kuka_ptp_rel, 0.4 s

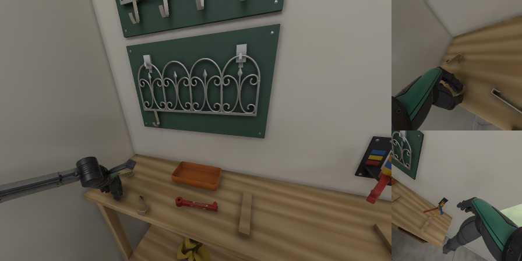R joints -3 129 67 71 -70 105 -163, 420 -349 563, 0 0 -100, 100 0 0, 96, tips 15 -12 123, 21 106 124, 4 106 125, -13 107 122, -28 104 102. L joints 64 96 -69 116 49 -62 80, 456 491 22, -1 -1 -100, -72 -70 1, 13, tips 15 -33 124, 24 -61 126, 7 -61 125, -10 -40 66, -22 -39 59. Torso joints 187. Base. Head 21 14. Camera 179 33 466, 84 34 -41, 34 -94 -7

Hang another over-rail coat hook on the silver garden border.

R: PTP_REL {A1 -0.11, A2 0.16, A3 -0.01, A4 -0.12, A5 0.02, A6 -0.06, A7 0.00}
L: PTP_REL {A1 -0.71, A2 -0.66, A3 -0.59, A4 -0.60, A5 -1.07, A6 0.78, A7 0.85}
L: GRIP(13.2)
